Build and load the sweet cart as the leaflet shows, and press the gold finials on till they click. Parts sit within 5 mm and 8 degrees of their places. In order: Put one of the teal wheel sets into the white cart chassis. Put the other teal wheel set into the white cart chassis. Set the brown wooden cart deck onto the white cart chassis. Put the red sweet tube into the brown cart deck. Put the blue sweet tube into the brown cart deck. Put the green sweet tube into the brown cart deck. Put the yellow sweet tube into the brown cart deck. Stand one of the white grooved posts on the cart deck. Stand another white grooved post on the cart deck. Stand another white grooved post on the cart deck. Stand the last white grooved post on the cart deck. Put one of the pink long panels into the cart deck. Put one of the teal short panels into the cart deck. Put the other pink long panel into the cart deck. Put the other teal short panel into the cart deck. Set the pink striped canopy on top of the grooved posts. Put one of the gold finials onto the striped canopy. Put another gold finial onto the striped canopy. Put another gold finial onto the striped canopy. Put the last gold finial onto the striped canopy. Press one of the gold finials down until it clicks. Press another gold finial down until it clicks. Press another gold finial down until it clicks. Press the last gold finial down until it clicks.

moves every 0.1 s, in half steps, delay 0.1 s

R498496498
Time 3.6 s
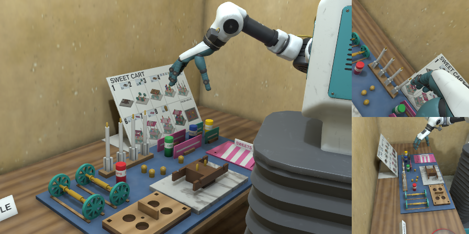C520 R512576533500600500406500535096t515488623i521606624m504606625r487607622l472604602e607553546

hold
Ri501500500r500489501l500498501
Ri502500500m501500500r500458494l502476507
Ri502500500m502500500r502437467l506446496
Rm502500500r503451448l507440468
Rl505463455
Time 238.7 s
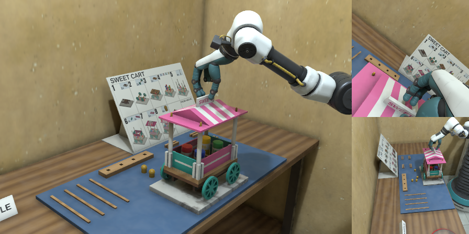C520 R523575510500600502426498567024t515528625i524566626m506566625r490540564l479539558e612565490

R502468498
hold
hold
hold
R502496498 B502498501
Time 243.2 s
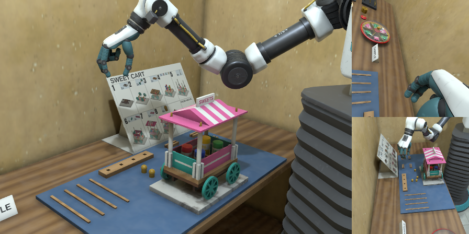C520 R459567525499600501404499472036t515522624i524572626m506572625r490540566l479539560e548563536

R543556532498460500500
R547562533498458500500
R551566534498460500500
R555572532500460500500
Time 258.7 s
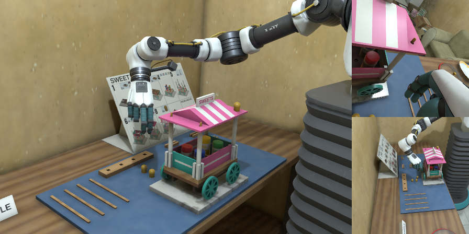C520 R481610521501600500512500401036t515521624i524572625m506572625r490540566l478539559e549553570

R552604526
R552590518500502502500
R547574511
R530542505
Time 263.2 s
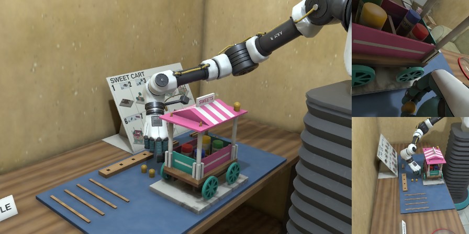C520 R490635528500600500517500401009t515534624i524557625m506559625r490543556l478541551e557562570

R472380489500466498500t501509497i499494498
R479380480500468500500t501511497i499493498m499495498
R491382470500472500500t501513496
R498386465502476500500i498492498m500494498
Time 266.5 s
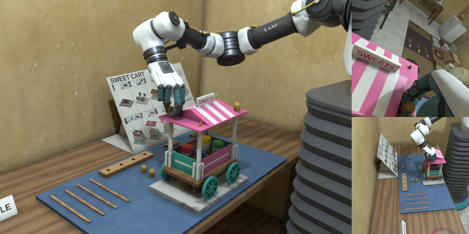C520 R500587502501600500557500418016t515530624i524560626m506562625r490543556l478541551e546553565

Rt500498501i500505500r500499505l501498505
Rm500501500r500499503
R502490498r500501504l500500502
R502476498t501500500r500501503l500500502
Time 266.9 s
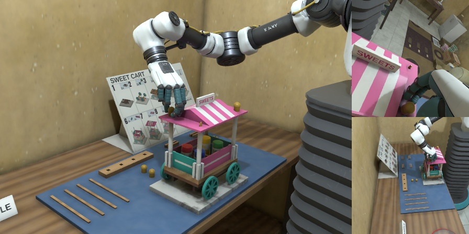C520 R500587502501600500557500418026t514527625i524568626m506568625r490541561l479539556e546553565

R500464498r500501503
R498456498500502502500r500500502l501500502
R482462497500506500500t500495500i500505500m500505500
R458474494500512500500r500499501l500500502
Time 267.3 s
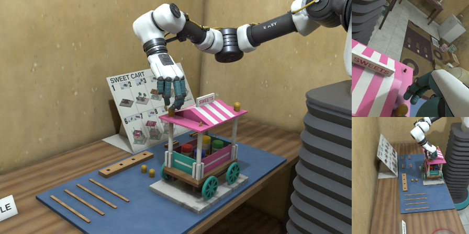C520 R499580502500600500556500417026t515526625i524568626m506568625r490542565l479539558e545550566

R440492497500518500500t500496500r500499501
R433510502500520500500
R437524511500522500500
R450536517500522500500
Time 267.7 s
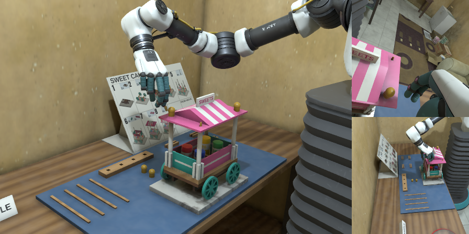C520 R487580502501600499546499411036t515522625i524572626m506573625r490541566l478539560e541553558

R463540522502520502500
R477544524502518502500
R485546528502516502500
R493548529500516502500
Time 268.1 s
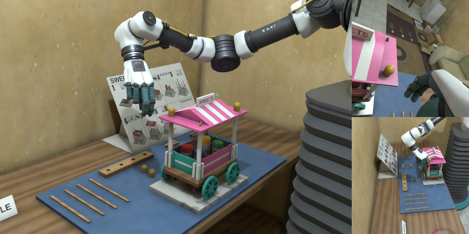C520 R480589506501600500533500406036t515522625i524572626m506573625r490541566l478539560e541555555

R497548528500514502500
R502552531500514500500
R508558534500514500500
R515564537500514500500
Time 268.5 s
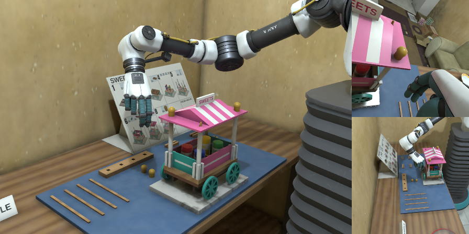C520 R478600513500600500524500403036t515522625i524572626m506573625r490541566l478539560e544555560

R523570543500514500500
R530578548500514502500
R539584552500514502500
R547586553502512500500
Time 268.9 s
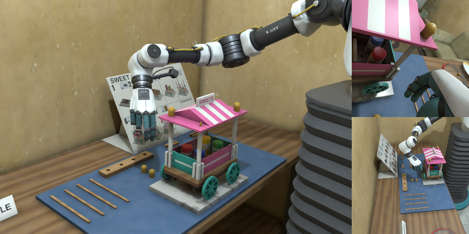C520 R483615521500600500514500401036t515522625i524572626m506573625r490541566l478539560e550555569

R548580549502510500500
R545568541500506500500
R535546529500504500500
R518522515500502500500
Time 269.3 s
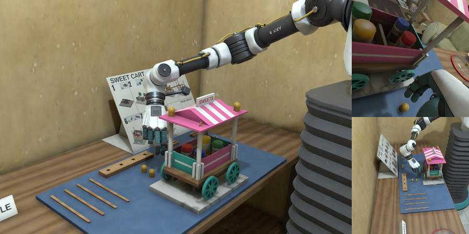C520 R491630531500600500508500400036t515522625i524572626m506573625r490541566l478539560e557553577

R506504503
hold
hold
hold
hold
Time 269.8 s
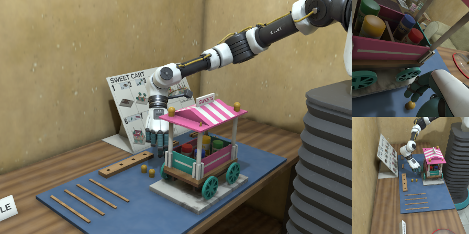C520 R493632532500600500508500400036t515522625i524572626m506573625r490541566l478539560e558553578

B503501500
B512502501
B523504502
B529505502
B526504501
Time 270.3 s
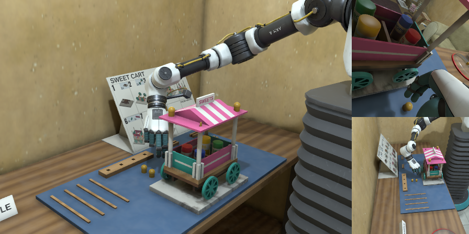C520 R491632529500600499508499400036t515522625i524572626m506573625r490541566l478539560e555553574

B515502501
hold
hold
hold
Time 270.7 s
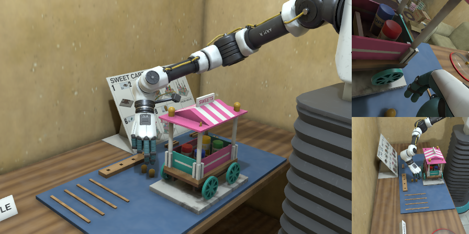C520 R483633521501600500508500400036t515522625i524572626m506573625r490541566l478539560e549553569

hold
hold
hold
hold
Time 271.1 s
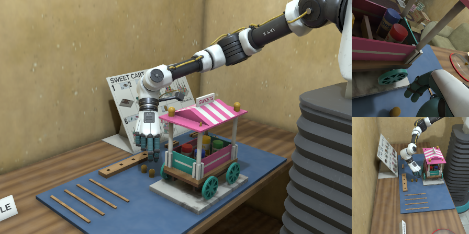C520 R485632523500600500508500400036t515522625i524572626m506573625r490541566l478539560e550553569

hold
hold
R504518501
R502542498t500505500i500495500m500495500
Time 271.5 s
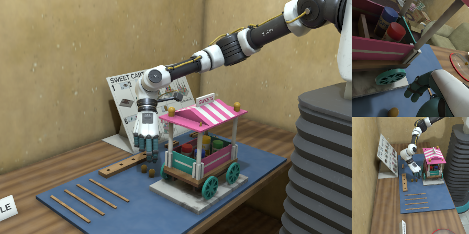C520 R485632522500600500508500400036t515522625i524572626m506573625r490541566l478539560e550553569

R503558496
R501558496t500505499i500497499m500499499
R501548496t500509498i499495499m500497499r500500499l501500498
R502532498t499500500i500499500m500499500r500500501l501500500
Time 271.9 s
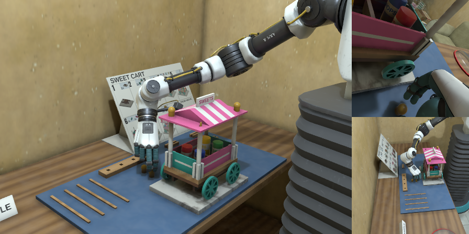C520 R485642523500600500508500400027t515526624i524568626m506569625r490541566l478539560e551563562

R502514500t500498501r500500501
Rt500496501l500500501
Ri500501500
Rt500505500i500494500m500495500
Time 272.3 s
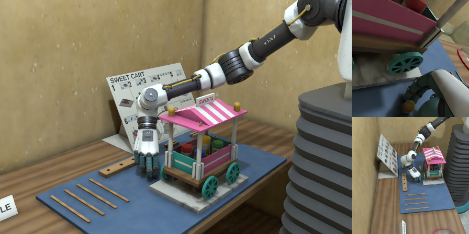C520 R485647522500600500508500400025t515527625i524567626m506568625r490540566l479539560e551566558

Ri500494500m500490500
Rt500505500i500494500m500495500
Rt500505500i500495500m500495500
Rt500504499i500498499m500499499
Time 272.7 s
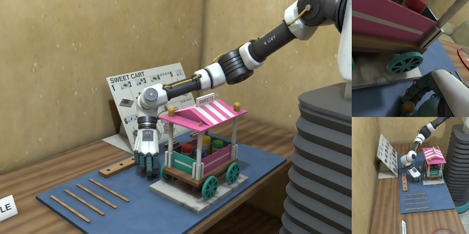C520 R485647522500600500508500400014t515532625i524561626m506560625r490540566l479539560e551566559

Rt501509497i499496498m500496498r500500498l500501498
Rt502515495i498493497m499494497r500500497l501500497
Rr500500497l501500497
Ri499492498m499493498r500500497l501500497
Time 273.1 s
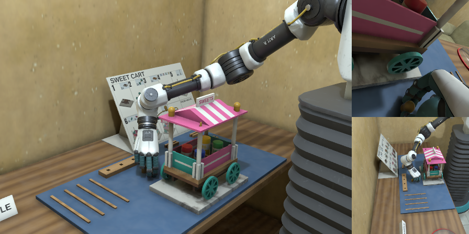C520 R485647522500600500508500400010t515534624i524560625m506559624r490540564l479539557e551566559

Rm500494498r500500497
Rr500500497l500500498
Rt500509497i499494498m500497499r500500497l500500498
Rl500500498
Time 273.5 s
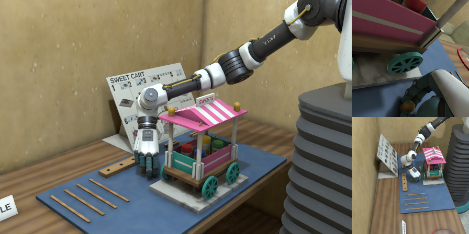C520 R485647522500600500508500400009t515534624i524560625m506558625r490540560l479539554e551566559

Rr500501497l500501498
R502488498t501509497
R503474496
R496458489500498500500r499501499l500501499
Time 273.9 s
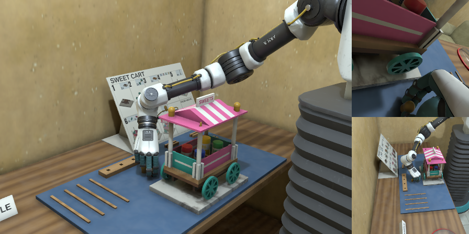C520 R485646522500600500508500400010t514534624i524559625m506558625r491541557l479540552e551566559

R489448472500494500500
R480434452500490500500
R478422433500484500500t502509497r500501499l500501499
R479412425500480500500
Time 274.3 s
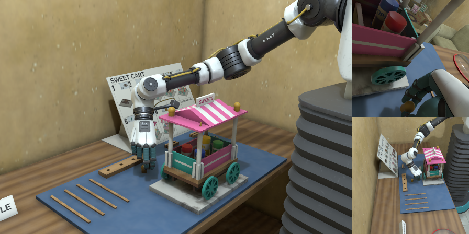C520 R482636516500600500513500401010t514534624i524559625m506558625r490542557l478541551e549563560

R488406423500476500500
R499402429500474500500
R508400434500472500500
R519398438500470500500
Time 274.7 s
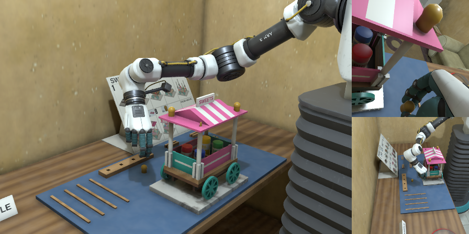C520 R480618502500600500529500404010t515534624i524559625m506558625r490543556l478542551e544563554

R529400442500468500500
R540406450500468500500
R546412458500468500500t502511497i498493498m500496498r500501500
R553418467500470498500t502512496i498492497
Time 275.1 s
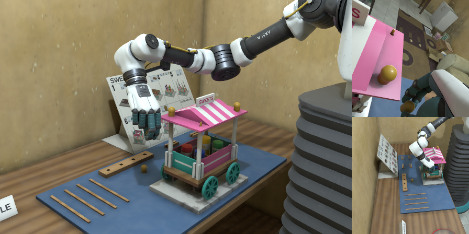C520 R486599491499600500549500413010t515534624i524559625m506558625r490543556l478542551e540561550

R558430474500472498500t502514496i498491497m500495497
R563438479500474498500
R568446484500474500500
R576454487498476500500
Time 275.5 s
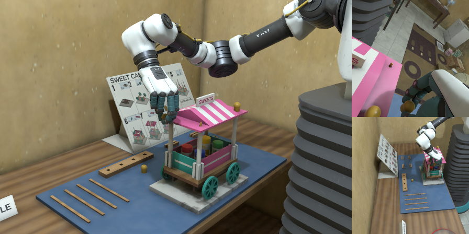C520 R497586486500600500565501424009t515534624i524559625m506558624r490543556l478542551e538558550

R583466493498478498500
R586480496500482498500
R584498499500488498500
R565508500500494498500
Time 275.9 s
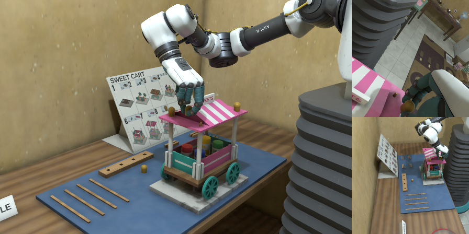C520 R513580485499600500575501434009t515534624i524559625m506558624r490543556l478542551e539553557

R535506498
Rt502511497i498492497m500497499
Rt502509498i498493498m501498500
hold
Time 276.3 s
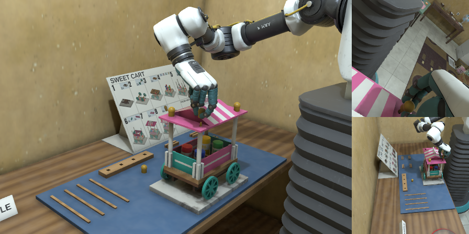C520 R519582486500600500576500435009t515534624i524559625m506558624r490543556l478542551e540548563

Rt502509497
hold
hold
R500498498
